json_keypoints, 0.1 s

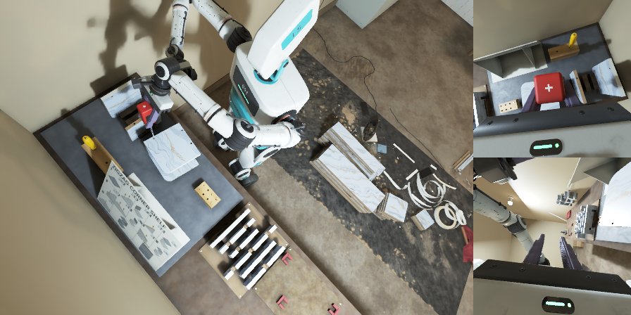R 339 -23 364, 2 100 0, -1 0 -100, 40. L 552 -35 369, 42 7 -90, 15 -99 0, 42. Base. Camera 603 461 1317, -30 -22 -93, -88 44 18
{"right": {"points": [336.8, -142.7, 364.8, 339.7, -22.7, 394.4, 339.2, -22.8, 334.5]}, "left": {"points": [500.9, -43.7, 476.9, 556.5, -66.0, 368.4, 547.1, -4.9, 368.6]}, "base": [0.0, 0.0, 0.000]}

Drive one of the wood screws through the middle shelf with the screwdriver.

{"right": {"points": [336.4, -143.0, 365.0, 339.3, -22.9, 394.6, 338.8, -23.0, 334.8]}, "left": {"points": [500.6, -43.0, 477.9, 555.6, -60.4, 369.5, 547.6, -9.2, 369.6]}, "base": [0.0, -0.1, 0.000]}
